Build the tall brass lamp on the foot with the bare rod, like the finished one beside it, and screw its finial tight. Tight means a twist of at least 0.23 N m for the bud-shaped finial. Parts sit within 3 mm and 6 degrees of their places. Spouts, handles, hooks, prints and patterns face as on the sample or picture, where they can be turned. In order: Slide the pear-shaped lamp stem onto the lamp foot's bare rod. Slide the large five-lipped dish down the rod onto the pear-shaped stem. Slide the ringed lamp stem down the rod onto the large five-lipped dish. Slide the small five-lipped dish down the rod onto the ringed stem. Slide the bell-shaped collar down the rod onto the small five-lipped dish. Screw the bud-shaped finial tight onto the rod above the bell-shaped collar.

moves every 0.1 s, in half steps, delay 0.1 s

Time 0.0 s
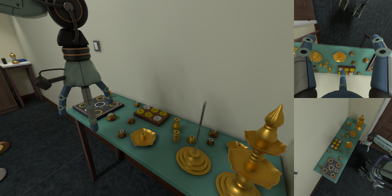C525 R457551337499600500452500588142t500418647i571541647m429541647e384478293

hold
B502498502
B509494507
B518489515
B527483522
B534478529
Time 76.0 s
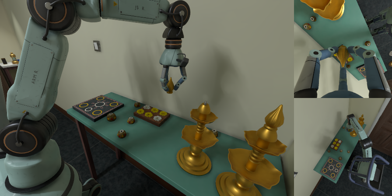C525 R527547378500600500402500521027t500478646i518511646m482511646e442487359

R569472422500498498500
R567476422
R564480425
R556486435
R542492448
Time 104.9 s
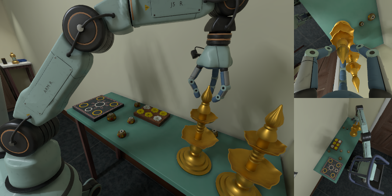C525 R549544352501600500600499506044t500470647i526515647m474515646e463499351

R500500500498394500500
R500500500500394500500
R500500500500392500500
R500498500498394500500
R500498500498394500500
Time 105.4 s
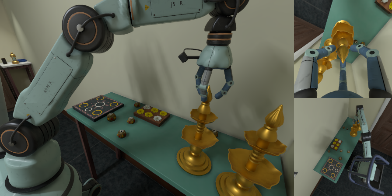C525 R549544352501600500548499588044t500470647i526515647m474515646e463499351

R500500500500392500500
R500500500500396500500t500506500i495497500m504498500
R500500500498414500500
R500500500498436500500t500506500i495497500m504498500
R500500500500464500500t500506500i495497500m504498500
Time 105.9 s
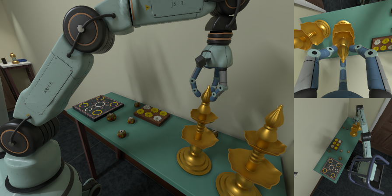C525 R549544352500600500465500594034t500476647i522512647m477513646e464499350

Rt500506500i495497500m504498500
R500500500500498500500t500503500i495497500m504497500
Rt500500499i499499499m504497500
Rm504497500
Rt500505498i495497498m502499499
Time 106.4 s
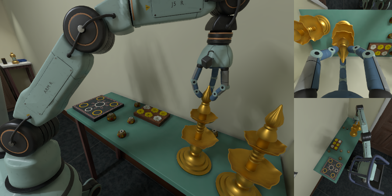C525 R549544352500600501460499592028t500478647i520511647m482510647e464499350

Rt500509497i490494496m505497497
R500500500500514500500t500513496i485492494m510495495
R500500500500536500500t500516493i480488489m517491491
R500500500500560500500t500516493i480488489m517490491
R500502500500582500500i480488489
R500504500502596500500t500516493i478488488m517489490
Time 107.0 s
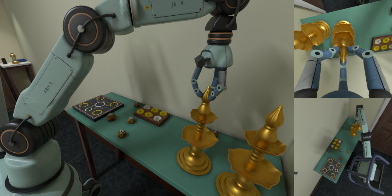C525 R549544352500600500494500600024t500480647i518510647m483510646e464499350

R500504502502600500500t500518491i476487486m519487488
R500506502500600500500t500520490i474485484m522486486
R500508502500600500500t500521489i473485483m523486485
R500508502502600500500
R502510502502602500500
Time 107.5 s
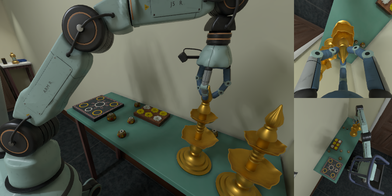C525 R549544352501600500577499564023t500481646i517510647m483510646e463498351

R502510502500600500500
R502510502500602500500
R502510502502600500500
R502510502502600500500
R502510500502600502500
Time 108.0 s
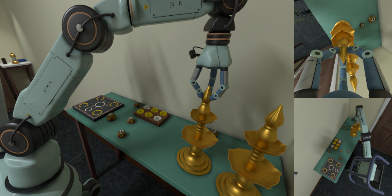C525 R549544352501600499597499474023t500481646i517510647m484510646e463498351

R502510500500600502500
R502510502500600500500
R502510502500600500500t500520490m522484485
R502510500500596500500
R504510499500586500500
